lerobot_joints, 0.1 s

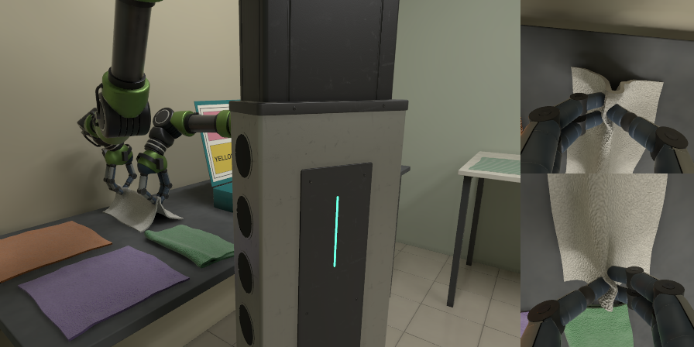R joints -40 27 61 39 -81 98, 473 189 75, 1 -1 -100, 46 -89 1, 0, tips 0 -6 141, 12 9 144, -12 9 144. L joints 12 26 63 38 -79 101, 642 277 75, -1 2 -100, 46 -89 -2, 0, tips 0 7 142, 12 -10 144, -12 -10 145. Torso joints 704. Base. Camera -583 299 399, 89 -38 -23, -40 -92 0
{"right_j1.pos": -39.6, "right_j2.pos": 27.3, "right_j3.pos": 60.8, "right_j4.pos": 38.7, "right_j5.pos": -80.7, "right_j6.pos": 98.2, "right_grip.pos": 0, "right_thumb_x.pos": 0.0, "right_thumb_y.pos": -6.1, "right_thumb_z.pos": 141.2, "right_index_x.pos": 11.5, "right_index_y.pos": 8.7, "right_index_z.pos": 144.3, "right_middle_x.pos": -11.5, "right_middle_y.pos": 8.5, "right_middle_z.pos": 144.1, "left_j1.pos": 12.1, "left_j2.pos": 26.1, "left_j3.pos": 62.7, "left_j4.pos": 38.0, "left_j5.pos": -79.2, "left_j6.pos": 101.3, "left_grip.pos": 0, "left_thumb_x.pos": 0.0, "left_thumb_y.pos": 7.4, "left_thumb_z.pos": 141.6, "left_index_x.pos": 11.5, "left_index_y.pos": -9.7, "left_index_z.pos": 144.3, "left_middle_x.pos": -11.5, "left_middle_y.pos": -10.4, "left_middle_z.pos": 144.8, "t1.pos": 704.0, "forward.pos": 0.0, "left.pos": 0.0, "turn_left.pos": 0.0}

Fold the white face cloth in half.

{"right_j1.pos": -38.5, "right_j2.pos": 26.1, "right_j3.pos": 67.4, "right_j4.pos": 38.4, "right_j5.pos": -85.7, "right_j6.pos": 100.7, "right_grip.pos": 0, "right_thumb_x.pos": 0.0, "right_thumb_y.pos": 13.6, "right_thumb_z.pos": 129.7, "right_index_x.pos": 11.5, "right_index_y.pos": -9.4, "right_index_z.pos": 135.5, "right_middle_x.pos": -11.5, "right_middle_y.pos": -9.5, "right_middle_z.pos": 135.3, "left_j1.pos": 10.9, "left_j2.pos": 25.9, "left_j3.pos": 67.7, "left_j4.pos": 37.4, "left_j5.pos": -82.4, "left_j6.pos": 105.2, "left_grip.pos": 0, "left_thumb_x.pos": 0.0, "left_thumb_y.pos": -13.5, "left_thumb_z.pos": 128.7, "left_index_x.pos": 11.5, "left_index_y.pos": 8.2, "left_index_z.pos": 135.6, "left_middle_x.pos": -11.5, "left_middle_y.pos": 9.5, "left_middle_z.pos": 134.8, "t1.pos": 704.0, "forward.pos": 0.0, "left.pos": -0.2, "turn_left.pos": 0.0}
